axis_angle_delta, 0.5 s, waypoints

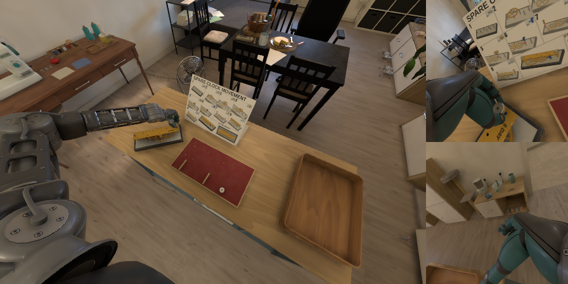R 254 -553 293, 78 25 -57, 9 -95 -29, 96, tips 15 -12 123, 21 106 124, 4 106 125, -13 107 122. L 514 541 112, 0 -1 -100, -93 -37 1, 18, tips 14 -30 124, 24 -63 125, 6 -63 125, -10 -43 55. Base. Head 36 59. Camera 215 40 786, 42 31 -85, 59 -81 0

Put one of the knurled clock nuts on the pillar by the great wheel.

left position: 0.0 0.0 0.0; rotation: 0.69 -0.55 0.48 0.3; gripper: 0.4; thumb: 0.1 -1.4 -0.4; index: -0.1 0.8 -0.3; middle: 0.1 0.7 -0.3; ring: 0.0 0.0 0.0
base: 0.0 0.0 0.0
head: -0.1 0.0
